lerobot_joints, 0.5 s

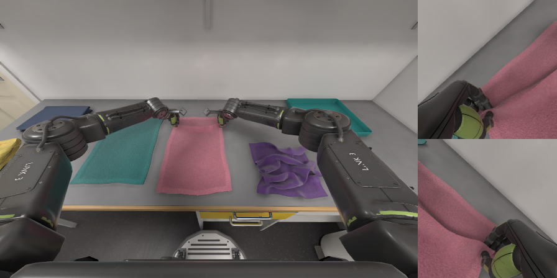R joints 83 16 -102 63 58 -48 58, 660 -66 816, 1 1 -100, 100 10 1, 7, tips 17 45 118, 21 64 123, 4 70 124, -13 74 122, -27 75 110. L joints 80 31 -97 67 60 -45 46, 663 181 817, 1 -1 -100, -100 10 -1, 7, tips 18 -46 117, 20 -62 123, 4 -73 123, -13 -77 122, -27 -78 109. Torso joints 380. Base. Head 0 49. Camera 103 1 1345, 66 0 -75, 0 -100 0
{"right_j1.pos": 82.6, "right_j2.pos": 15.9, "right_j3.pos": -102.5, "right_j4.pos": 62.5, "right_j5.pos": 58.1, "right_j6.pos": -48.4, "right_j7.pos": 58.1, "right_grip.pos": 7, "right_thumb_x.pos": 17.5, "right_thumb_y.pos": 45.2, "right_thumb_z.pos": 117.6, "right_index_x.pos": 20.6, "right_index_y.pos": 63.6, "right_index_z.pos": 123.1, "right_middle_x.pos": 4.0, "right_middle_y.pos": 70.2, "right_middle_z.pos": 123.5, "right_ring_x.pos": -12.7, "right_ring_y.pos": 74.1, "right_ring_z.pos": 122.0, "right_little_x.pos": -27.4, "right_little_y.pos": 75.4, "right_little_z.pos": 109.7, "left_j1.pos": 80.3, "left_j2.pos": 30.9, "left_j3.pos": -97.3, "left_j4.pos": 67.4, "left_j5.pos": 60.4, "left_j6.pos": -45.0, "left_j7.pos": 45.9, "left_grip.pos": 7, "left_thumb_x.pos": 17.7, "left_thumb_y.pos": -46.2, "left_thumb_z.pos": 117.1, "left_index_x.pos": 20.3, "left_index_y.pos": -62.4, "left_index_z.pos": 122.6, "left_middle_x.pos": 4.4, "left_middle_y.pos": -73.2, "left_middle_z.pos": 123.4, "left_ring_x.pos": -12.6, "left_ring_y.pos": -76.9, "left_ring_z.pos": 122.1, "left_little_x.pos": -27.3, "left_little_y.pos": -78.2, "left_little_z.pos": 109.2, "t1.pos": 379.5, "forward.pos": 0.0, "left.pos": 0.0, "turn_left.pos": 0.0, "pan.pos": 0.0, "tilt.pos": 48.7}

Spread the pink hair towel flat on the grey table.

{"right_j1.pos": 83.3, "right_j2.pos": 16.3, "right_j3.pos": -102.1, "right_j4.pos": 63.1, "right_j5.pos": 58.6, "right_j6.pos": -49.2, "right_j7.pos": 57.7, "right_grip.pos": 16, "right_thumb_x.pos": 15.2, "right_thumb_y.pos": 31.8, "right_thumb_z.pos": 123.2, "right_index_x.pos": 20.6, "right_index_y.pos": 62.0, "right_index_z.pos": 125.0, "right_middle_x.pos": 4.1, "right_middle_y.pos": 64.9, "right_middle_z.pos": 124.6, "right_ring_x.pos": -12.7, "right_ring_y.pos": 60.2, "right_ring_z.pos": 122.0, "right_little_x.pos": -27.4, "right_little_y.pos": 63.2, "right_little_z.pos": 108.7, "left_j1.pos": 81.0, "left_j2.pos": 31.3, "left_j3.pos": -97.0, "left_j4.pos": 68.2, "left_j5.pos": 60.7, "left_j6.pos": -45.9, "left_j7.pos": 45.6, "left_grip.pos": 16, "left_thumb_x.pos": 15.8, "left_thumb_y.pos": -33.1, "left_thumb_z.pos": 122.9, "left_index_x.pos": 20.3, "left_index_y.pos": -59.6, "left_index_z.pos": 124.2, "left_middle_x.pos": 4.4, "left_middle_y.pos": -64.9, "left_middle_z.pos": 125.0, "left_ring_x.pos": -12.6, "left_ring_y.pos": -59.6, "left_ring_z.pos": 121.3, "left_little_x.pos": -27.5, "left_little_y.pos": -61.7, "left_little_z.pos": 109.2, "t1.pos": 379.5, "forward.pos": -0.1, "left.pos": -0.1, "turn_left.pos": 0.0, "pan.pos": 0.0, "tilt.pos": 48.7}
